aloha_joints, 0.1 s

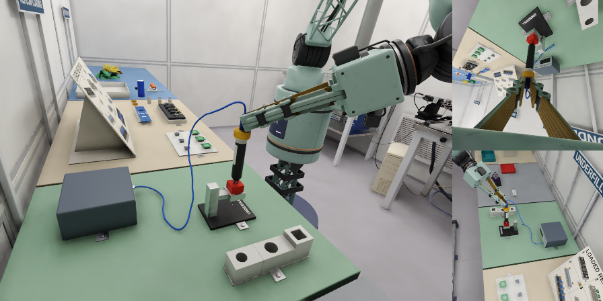R joints -61 48 98 -60 74 146, 626 508 248, 61 -61 -50, 70 71 1, 14. Torso joints 149. Camera 897 905 394, -43 -80 -42, -90 43 10
[-1.072, 0.829, 1.713, -1.045, 1.284, 2.549, 0.08, 0.149]

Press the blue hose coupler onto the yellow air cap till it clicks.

[-1.072, 0.827, 1.713, -1.045, 1.286, 2.547, 0.16, 0.149]
